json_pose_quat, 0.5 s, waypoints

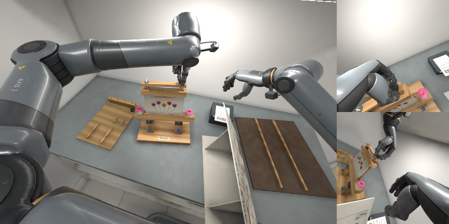R 624 -95 297, 15 21 -97, 58 77 26, 34, tips 17 22 123, 26 72 125, 6 73 125, -15 72 121. L 607 108 327, -18 -4 -98, -93 -32 18, 21, tips 17 -27 123, 25 -65 124, 6 -65 125, -13 -41 67. Base. Head 17 49. Camera 125 23 684, 63 19 -75, 29 -96 0
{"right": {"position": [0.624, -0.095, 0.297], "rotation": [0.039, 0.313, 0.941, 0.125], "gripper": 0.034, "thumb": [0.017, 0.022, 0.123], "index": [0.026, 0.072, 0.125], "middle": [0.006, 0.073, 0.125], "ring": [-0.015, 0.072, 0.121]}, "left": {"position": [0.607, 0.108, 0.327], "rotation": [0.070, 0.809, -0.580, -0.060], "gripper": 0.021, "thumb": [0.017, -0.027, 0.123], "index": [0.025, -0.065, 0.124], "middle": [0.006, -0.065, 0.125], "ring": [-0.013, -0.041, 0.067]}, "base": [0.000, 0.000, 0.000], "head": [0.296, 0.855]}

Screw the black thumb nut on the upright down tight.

{"right": {"gripper": 0.035, "thumb": [0.017, 0.021, 0.123]}, "left": {"position": [0.606, 0.111, 0.327], "rotation": [0.089, 0.489, -0.867, -0.024], "gripper": 0.004, "thumb": [0.020, -0.057, 0.113], "index": [0.024, -0.050, 0.120], "middle": [0.006, -0.052, 0.119], "ring": [-0.013, -0.041, 0.061]}}
